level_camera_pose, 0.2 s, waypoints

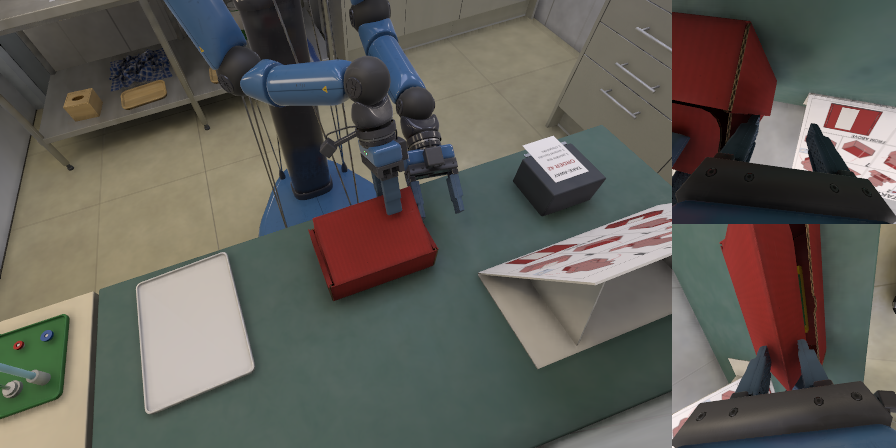R 45 573 427, 14 89 -43, -28 45 85, 39. L 145 608 426, 14 41 -90, 99 2 16, 66. Base. Camera 1514, -8 83 55, 100 10 0
R511643357514589457472545585039 L536652356514541410599502516066 B500500500

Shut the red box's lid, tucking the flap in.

R511647358517583448474555579036 L536655357514544411599500516066
